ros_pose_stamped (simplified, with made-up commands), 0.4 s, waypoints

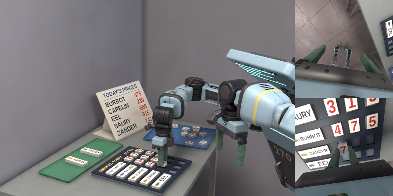R 497 -326 53, 0 0 -100, -74 -67 1, 27. L 428 62 249, 0 0 -100, 0 -100 0, 110. Base. Camera 1025 956 741, -32 -90 -28, -94 33 0
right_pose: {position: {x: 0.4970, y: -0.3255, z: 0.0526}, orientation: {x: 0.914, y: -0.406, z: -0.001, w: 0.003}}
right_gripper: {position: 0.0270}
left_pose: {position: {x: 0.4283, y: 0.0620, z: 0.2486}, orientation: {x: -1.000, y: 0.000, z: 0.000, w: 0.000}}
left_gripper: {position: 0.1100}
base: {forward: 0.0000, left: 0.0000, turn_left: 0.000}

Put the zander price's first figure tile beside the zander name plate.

right_pose: {position: {x: 0.5005, y: -0.3233, z: 0.0506}, orientation: {x: 0.913, y: -0.407, z: 0.000, w: 0.001}}
right_gripper: {position: 0.0210}
left_pose: {position: {x: 0.4278, y: 0.0618, z: 0.2490}, orientation: {x: -1.000, y: 0.000, z: 0.000, w: 0.000}}
base: {forward: 0.0005, left: -0.0004, turn_left: 0.000}
